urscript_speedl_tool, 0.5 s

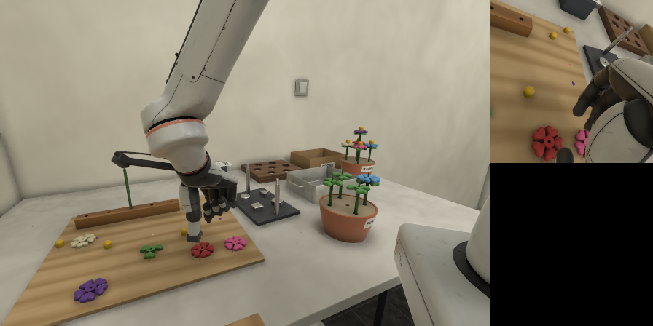R -101 298 474, 1 100 0, 16 0 99, 32, tips 23 30 158, 23 103 160, 9 62 106, -14 57 93, -30 55 84. Base. Camera 365, 0 27 96, 100 1 0

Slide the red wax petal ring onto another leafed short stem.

speedl(in_tool([0.010, -0.006, 0.008, -0.01, -0.01, -0.04]), a=5)
rq_move(195)
set_thumb([0.000, 0.000, 0.000])
set_index([0.000, 0.000, 0.000])
set_middle([0.000, 0.000, 0.000])
set_ring([0.000, 0.000, 0.000])
set_little([0.000, 0.000, 0.000])
set_base([0.000, 0.000, 0.000])
